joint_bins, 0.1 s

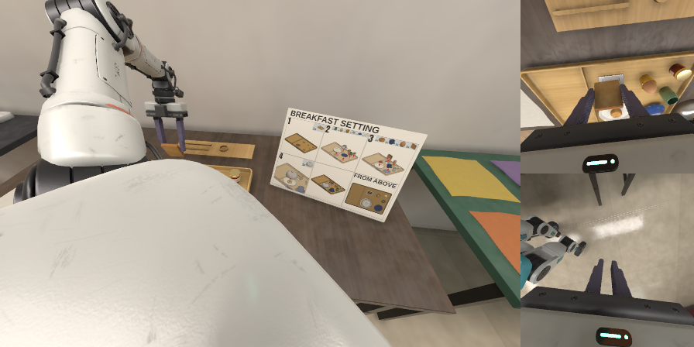R joints 80 96 -70 132 -83 97 10, 289 -391 1009, 0 0 -100, 44 -90 0, 18. L joints -24 116 -49 56 -21 80 -12, 159 702 950, -24 -27 -93, 77 -64 -1, 62. Torso joints 396. Base. Head 54 46. Camera 117 66 1367, 41 57 -72, 81 -58 0

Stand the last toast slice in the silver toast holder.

128 128 128 128 128 128 128 36 121 126 136 125 125 136 128 121 128 128 128 128 128 128
